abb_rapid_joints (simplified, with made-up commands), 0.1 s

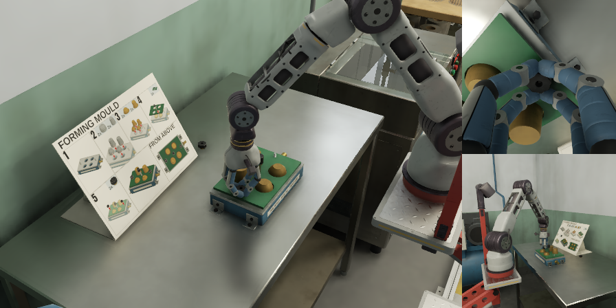R joints -36 34 106 0 40 -14, 713 317 77, 0 0 -100, 64 77 0, 0, tips 19 -6 145, 18 6 144, -18 6 145, -18 -5 144. Torso joints 430. Base. Camera 189 1232 981, 42 -69 -60, -85 -52 0
MoveAbsJ [-35.9,33.6,106.2,-0.3,40.1,-14.0], v10, fine, tool0;
g_MoveTo 0.0;
Set_thumb [19.1,-5.7,145.0];
Set_index [18.4,5.7,144.4];
Set_middle [-18.4,6.0,145.0];
Set_ring [-18.4,-5.2,144.3];
Set_torso [429.7];
Set_base [0.0,0.0,0.0];

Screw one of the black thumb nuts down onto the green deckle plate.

MoveAbsJ [-35.7,33.4,106.5,0.1,39.5,18.1], v20, fine, tool0;
Set_thumb [18.0,10.9,135.9];
Set_index [18.4,-16.1,131.3];
Set_middle [-18.4,-18.8,130.1];
Set_ring [-18.4,16.4,131.5];
Set_base [0.0,0.2,0.0];
